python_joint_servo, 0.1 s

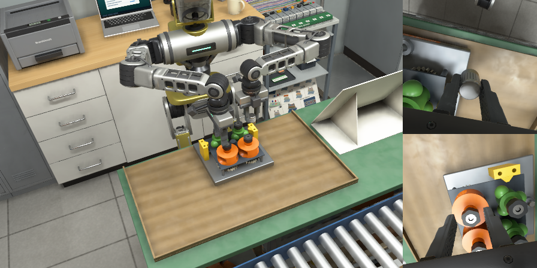R joints 109 15 -103 73 -70 89 140, 503 -48 172, 0 0 -100, -99 -12 0, 41. L joints 95 39 -91 121 -86 90 -92, 355 114 98, 1 0 -100, -11 99 0, 28. Torso joints 414. Base. Camera 1457 -288 1065, -74 14 -66, 26 96 -9
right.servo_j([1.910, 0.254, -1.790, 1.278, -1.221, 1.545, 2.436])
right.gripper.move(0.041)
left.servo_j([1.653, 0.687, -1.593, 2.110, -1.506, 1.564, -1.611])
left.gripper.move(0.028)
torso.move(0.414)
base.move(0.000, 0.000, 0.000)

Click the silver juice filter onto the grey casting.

right.servo_j([1.931, 0.384, -1.796, 1.358, -1.228, 1.562, 2.388])
left.servo_j([1.703, 0.511, -1.580, 2.026, -1.447, 1.570, -1.519])
left.gripper.move(0.018)
